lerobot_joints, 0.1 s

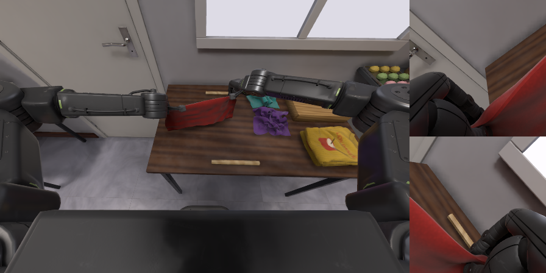R joints 86 42 -100 99 45 -46 60, 612 -121 933, 17 5 -98, 94 30 17, 0, tips 13 31 104, 18 43 105, 4 43 105, -10 39 102, -23 40 92. L joints 91 45 -108 121 33 -80 100, 527 162 930, 17 5 -98, -96 -22 -17, 0, tips 13 -31 104, 18 -42 105, 4 -42 105, -11 -38 103, -24 -40 92. Torso joints 714. Base. Head 0 58. Camera 123 0 1370, 53 0 -85, 0 -100 0
{"right_j1.pos": 86.5, "right_j2.pos": 42.2, "right_j3.pos": -100.2, "right_j4.pos": 99.0, "right_j5.pos": 44.7, "right_j6.pos": -46.4, "right_j7.pos": 59.9, "right_grip.pos": 0, "right_thumb_x.pos": 12.6, "right_thumb_y.pos": 31.4, "right_thumb_z.pos": 103.6, "right_index_x.pos": 17.9, "right_index_y.pos": 42.5, "right_index_z.pos": 105.3, "right_middle_x.pos": 4.1, "right_middle_y.pos": 42.8, "right_middle_z.pos": 104.6, "right_ring_x.pos": -10.5, "right_ring_y.pos": 38.5, "right_ring_z.pos": 102.4, "right_little_x.pos": -23.0, "right_little_y.pos": 39.6, "right_little_z.pos": 91.9, "left_j1.pos": 90.7, "left_j2.pos": 45.4, "left_j3.pos": -107.7, "left_j4.pos": 120.8, "left_j5.pos": 33.3, "left_j6.pos": -80.1, "left_j7.pos": 100.4, "left_grip.pos": 0, "left_thumb_x.pos": 13.0, "left_thumb_y.pos": -31.2, "left_thumb_z.pos": 104.1, "left_index_x.pos": 17.7, "left_index_y.pos": -42.0, "left_index_z.pos": 105.3, "left_middle_x.pos": 3.8, "left_middle_y.pos": -42.3, "left_middle_z.pos": 105.1, "left_ring_x.pos": -10.6, "left_ring_y.pos": -38.0, "left_ring_z.pos": 102.6, "left_little_x.pos": -23.6, "left_little_y.pos": -40.0, "left_little_z.pos": 92.0, "t1.pos": 714.3, "forward.pos": 0.0, "left.pos": 0.0, "turn_left.pos": 0.0, "pan.pos": 0.1, "tilt.pos": 57.9}

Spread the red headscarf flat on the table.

{"right_j1.pos": 89.1, "right_j2.pos": 37.3, "right_j3.pos": -100.8, "right_j4.pos": 89.1, "right_j5.pos": 52.3, "right_j6.pos": -36.7, "right_j7.pos": 48.7, "right_grip.pos": 0, "right_thumb_x.pos": 13.9, "right_thumb_y.pos": 44.1, "right_thumb_z.pos": 98.7, "right_index_x.pos": 16.8, "right_index_y.pos": 35.3, "right_index_z.pos": 102.0, "right_middle_x.pos": 3.7, "right_middle_y.pos": 39.8, "right_middle_z.pos": 103.2, "right_ring_x.pos": -10.4, "right_ring_y.pos": 38.3, "right_ring_z.pos": 102.3, "right_little_x.pos": -23.0, "right_little_y.pos": 39.6, "right_little_z.pos": 91.9, "left_j1.pos": 101.7, "left_j2.pos": 41.7, "left_j3.pos": -118.2, "left_j4.pos": 121.6, "left_j5.pos": 36.2, "left_j6.pos": -81.0, "left_j7.pos": 110.2, "left_grip.pos": 0, "left_thumb_x.pos": 13.8, "left_thumb_y.pos": -44.2, "left_thumb_z.pos": 98.8, "left_index_x.pos": 16.7, "left_index_y.pos": -32.6, "left_index_z.pos": 101.3, "left_middle_x.pos": 4.1, "left_middle_y.pos": -38.3, "left_middle_z.pos": 102.9, "left_ring_x.pos": -10.6, "left_ring_y.pos": -37.9, "left_ring_z.pos": 102.6, "left_little_x.pos": -23.6, "left_little_y.pos": -39.9, "left_little_z.pos": 92.0, "t1.pos": 713.1, "forward.pos": 0.1, "left.pos": 0.1, "turn_left.pos": 0.0, "pan.pos": 0.2, "tilt.pos": 57.8}
